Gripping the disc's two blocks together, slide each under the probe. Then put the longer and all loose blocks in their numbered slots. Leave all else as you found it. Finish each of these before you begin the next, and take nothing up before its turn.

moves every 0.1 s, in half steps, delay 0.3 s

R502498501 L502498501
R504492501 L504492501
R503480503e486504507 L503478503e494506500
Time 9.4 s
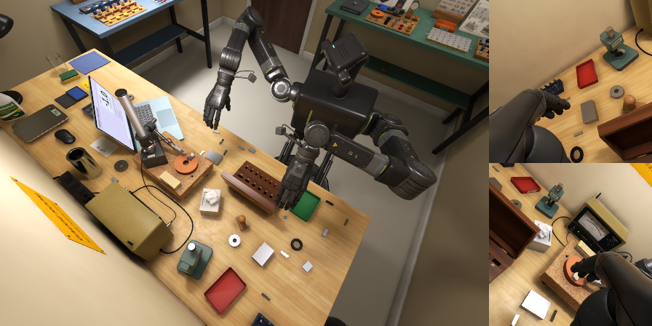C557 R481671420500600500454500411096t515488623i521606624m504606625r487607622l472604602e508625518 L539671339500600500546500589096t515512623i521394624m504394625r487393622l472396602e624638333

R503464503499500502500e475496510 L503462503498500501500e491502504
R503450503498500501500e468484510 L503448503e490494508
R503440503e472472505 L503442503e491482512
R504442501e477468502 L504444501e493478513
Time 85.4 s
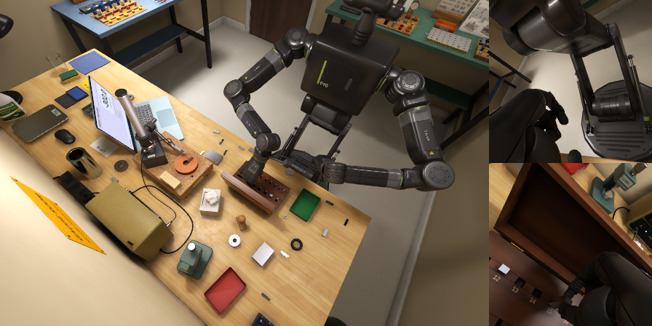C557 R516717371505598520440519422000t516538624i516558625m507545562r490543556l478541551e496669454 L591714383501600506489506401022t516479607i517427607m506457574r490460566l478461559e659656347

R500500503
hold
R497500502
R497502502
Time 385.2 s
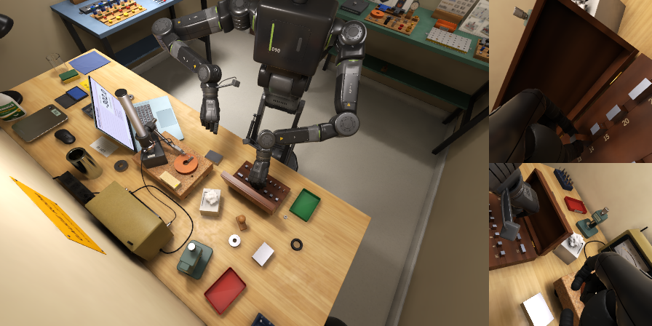C557 R474685417500600500503500400014t517526607i517568608m507544574r490540566l478539560e420632500 L523721366530593479557500582000t516464624i516445626m507455563r490457556l478458551e601661405

Rt500484515i500515515 L502508501t500497499i500503499
Rt503483508i500512507 Lt500501500i500499500
Rt501485502i500513500 Lt500501500
Rt500490499i500511498 Lt500501500i500498500
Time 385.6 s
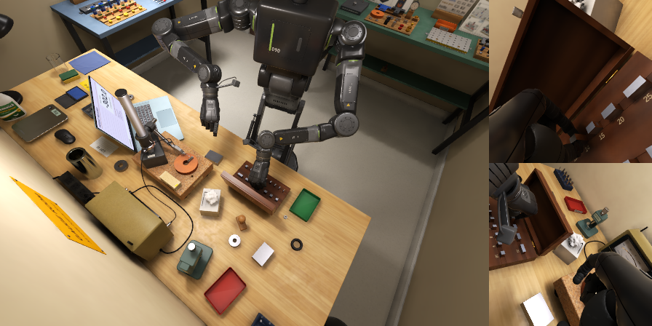C557 R474685417500600500503500400039t515510616i515585619m507544574r490540566l478539560e420632500 L523723367529593478557502582000t516464624i516444626m507455563r490457556l478458551e601662406

Rt498494499 Lt500502500i500498500
Lt501504500i500496500
Lt500503500i499496500m500500502r500501501l500501501
Lt499501500r500500503
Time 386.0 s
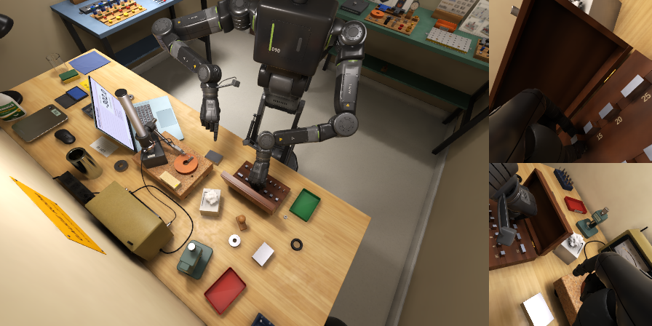C557 R474685417500600500503500400067t516491624i515603624m507544574r490540566l478539560e420632500 L523723367529593478557502582002t516466625i516443626m507455563r490457556l478458551e601662406

Lm500501505r500501504l501502505
Lm500502508r500501503l501501504
Lm500500505r500502506
Lm499499504l500500502
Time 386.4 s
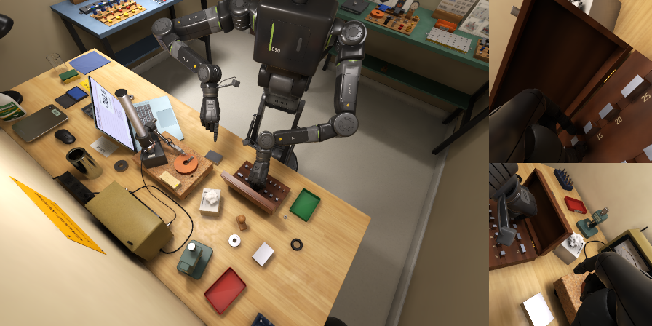C557 R474685417500600500503500400071t515488623i515606623m507544574r490540566l478539560e420632500 L523723367529593478557502582007t516469625i516439626m507455564r490457557l478459551e601662406

Lm499500502r500502503
Lm500500502r500500502l500500502
Lm500500502r500500501
L504496502m500500502r500500501l501500502
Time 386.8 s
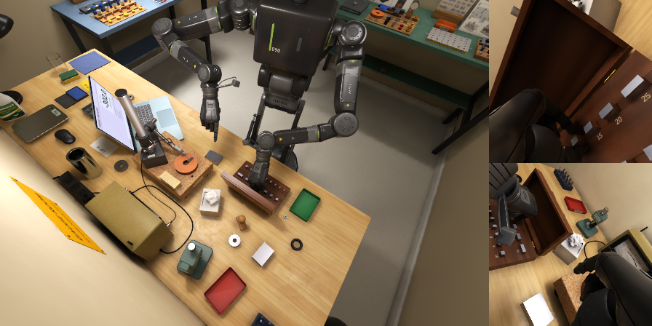C557 R474685417500600500503500400071t515488623i515606623m507544574r490540566l478539560e420632500 L523723367529593478557502582007t515469625i515438626m507456571r490459563l478460556e601662406

hold
L502494501
L503482499l500500501
L504468500
L518454505501500503500e525480486
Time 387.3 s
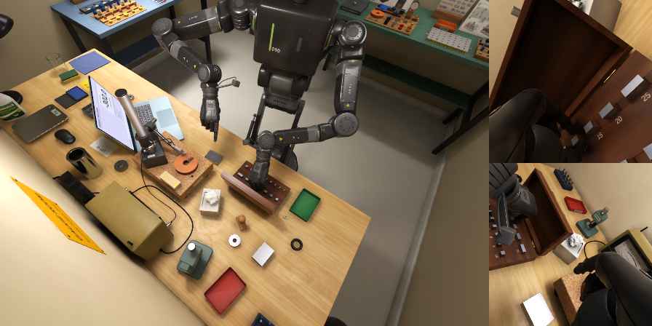C557 R474685417500600500503500400071t515488623i515606623m507544574r490540566l478539560e420632500 L523723367529593478557502582007t515469625i515438626m506456574r490460566l479461559e601662406

L536446509504500505500
L566440516507500508500
L590438522510498512500
L608442527509498514500
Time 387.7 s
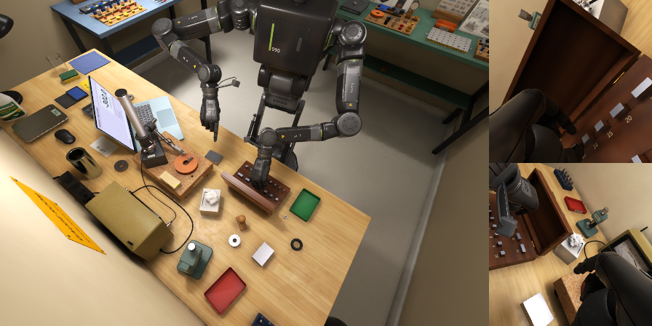C557 R474685417500600500503500400071t515488623i515606623m507544574r490540566l478539560e420632500 L525717367528593478557502582007t515469625i515438626m506456574r490460566l478461560e603660405

L611448528509498514500t500502500i500498500e627462516
L613454529511500513500t500507500i500493500
L612454527511500513500t500512500i500488500
L614458528511500513500t500516500i500484500
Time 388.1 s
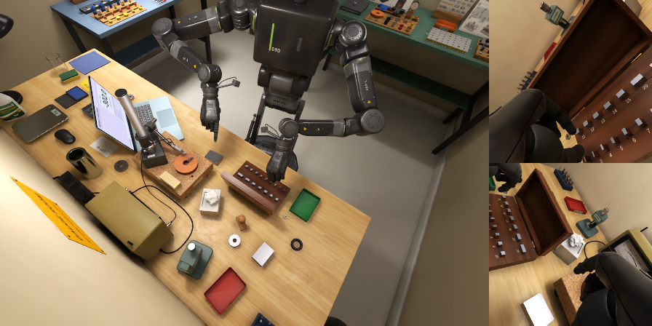C557 R474685417500600500503500400071t515488623i515606623m507544574r490540566l478539560e420632500 L542706371521596483556502583007t515469625i515438626m506456574r490460566l478461560e622655404

L616458528511498513500t500517500i500483500
L615460530511498513500t500518500i500483500
L615462530511498513500t500518500i500483500
L614462528509500514500t500517499i500484499
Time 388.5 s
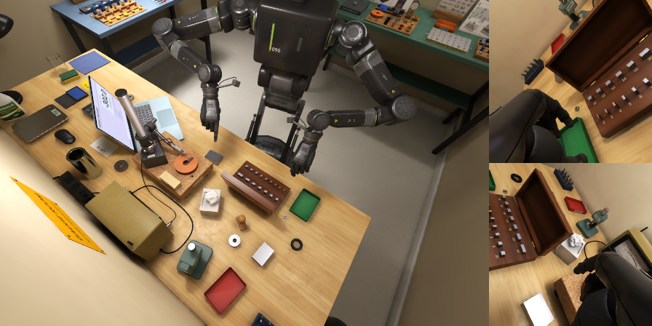C557 R474685417500600500503500400071t515488623i515606623m507544574r490540566l478539560e420632500 L563697377513599490556501583029t515483625i515423626m506456574r490460566l478461560e647646410

L606466526509500514500t500514498i500486497
R499498502 L582472520506500510500
L553482514506498505500i500497499
L526490507
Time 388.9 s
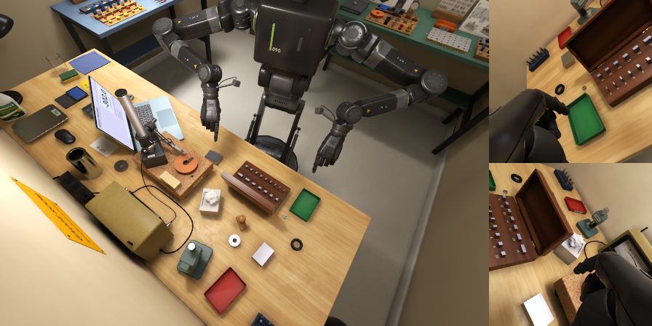C557 R475685417500600500503500400071t515488623i515606623m507544574r490540566l478539560e420632500 L585690382504600496555501583064t515506624i515399625m506456574r490460566l478461560e669629425

Lt500501500
hold
hold
hold
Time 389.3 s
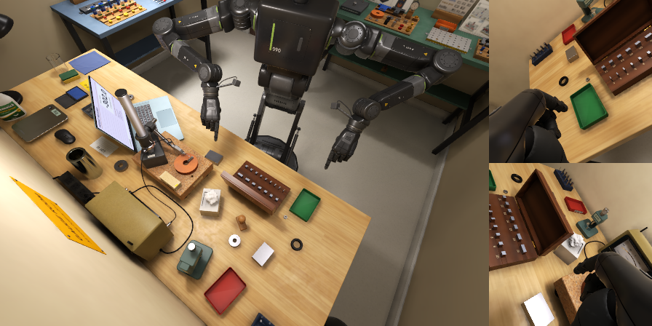C557 R475685417500600500503500400071t515488623i515606623m507544574r490540566l478539560e420632500 L595687385500600500555500584071t515512623i515395624m506456574r490460566l478461560e677616436

hold
hold
R497500501 L498500499
R496500500
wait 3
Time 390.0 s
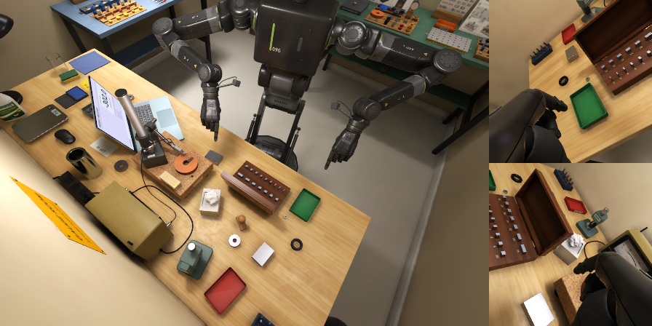C557 R474685417500600500503500400071t515488623i515606623m507544574r490540566l478539560e420632500 L595687385500600500555500584072t515512623i515395624m506456574r490460566l478461560e677616436

hold
hold
hold
hold
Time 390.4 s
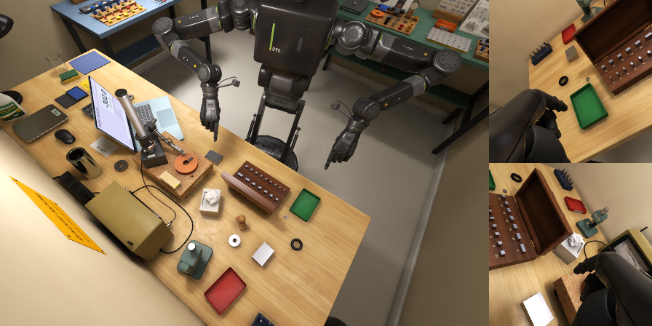C557 R474685417500600500503500400071t515488623i515606623m507544574r490540566l478539560e420632500 L595687384500600500555500584072t515512623i515395624m506456574r490460566l478461560e677616436

hold
hold
hold
hold
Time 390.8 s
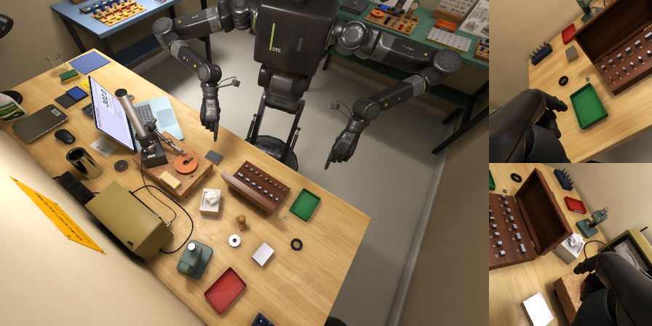C557 R474685417500600500503500400071t515488623i515606623m507544574r490540566l478539560e420632500 L595687384500600500555500584072t515512623i515395624m506456574r490460566l478461560e677616436

hold
hold
hold
hold
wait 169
done
